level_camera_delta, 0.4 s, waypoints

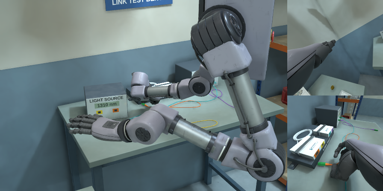R 1 751 1630, -27 87 42, 92 9 39, 9, tips 15 29 108, 22 64 110, 5 43 74, -11 40 66, -27 38 59. L -161 563 927, -43 85 32, 78 52 -34, 29, tips 56 -104 74, 30 -143 97, 5 -153 102, -20 -145 97, -44 -122 85. Base. Camera 789, -1 40 92, 100 3 0

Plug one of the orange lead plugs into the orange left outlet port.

R477532531495500506499t499500500i500500500m500500500r500500500l500500500 L500500500500500500499t499500500i500500500m500500500r500500500
